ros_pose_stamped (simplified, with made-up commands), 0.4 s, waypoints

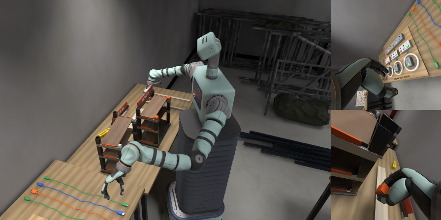R 319 -538 199, -12 12 -99, 85 53 -4, 20, tips 12 22 104, 17 54 106, 3 55 105. L 565 541 433, -5 45 -89, -99 -13 -2, 44, tips 13 -11 105, 18 -67 105, 4 -67 105. Base. Camera 461 1197 1336, -13 -80 -59, -99 15 1
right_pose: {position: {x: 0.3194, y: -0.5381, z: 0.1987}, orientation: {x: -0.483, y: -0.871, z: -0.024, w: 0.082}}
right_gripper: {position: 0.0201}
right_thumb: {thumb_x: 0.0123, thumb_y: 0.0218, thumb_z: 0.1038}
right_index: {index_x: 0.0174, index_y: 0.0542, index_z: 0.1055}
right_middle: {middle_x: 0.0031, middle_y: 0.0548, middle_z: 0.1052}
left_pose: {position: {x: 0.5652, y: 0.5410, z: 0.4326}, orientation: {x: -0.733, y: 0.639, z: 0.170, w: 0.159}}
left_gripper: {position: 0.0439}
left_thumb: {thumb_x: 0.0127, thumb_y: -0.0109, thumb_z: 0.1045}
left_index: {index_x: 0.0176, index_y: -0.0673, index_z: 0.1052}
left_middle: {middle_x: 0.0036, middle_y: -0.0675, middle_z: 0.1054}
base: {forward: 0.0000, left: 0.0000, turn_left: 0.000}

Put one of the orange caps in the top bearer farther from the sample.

right_pose: {position: {x: 0.3900, y: -0.4411, z: 0.2778}, orientation: {x: -0.310, y: -0.942, z: 0.015, w: 0.130}}
right_gripper: {position: 0.0054}
right_thumb: {thumb_x: 0.0137, thumb_y: 0.0364, thumb_z: 0.0995}
right_index: {index_x: 0.0170, index_y: 0.0438, index_z: 0.1023}
right_middle: {middle_x: 0.0034, middle_y: 0.0506, middle_z: 0.1039}
left_pose: {position: {x: 0.5647, y: 0.5415, z: 0.4328}, orientation: {x: -0.733, y: 0.639, z: 0.169, w: 0.159}}
left_thumb: {thumb_x: 0.0127, thumb_y: -0.0114, thumb_z: 0.1045}
left_index: {index_x: 0.0175, index_y: -0.0671, index_z: 0.1052}
left_middle: {middle_x: 0.0037, middle_y: -0.0673, middle_z: 0.1053}
base: {forward: 0.0000, left: 0.0001, turn_left: 0.000}
